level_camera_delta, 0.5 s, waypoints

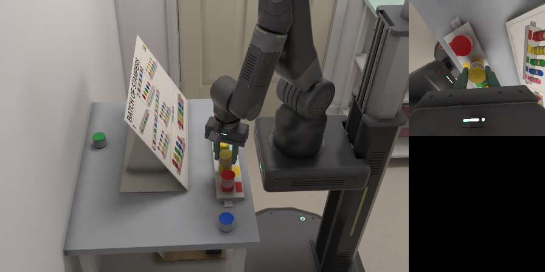R 63 939 984, 0 100 0, -95 0 32, 39. Base. Camera 1013, 0 66 75, 100 0 0

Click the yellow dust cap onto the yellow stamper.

R501510501500538500490 B500500500
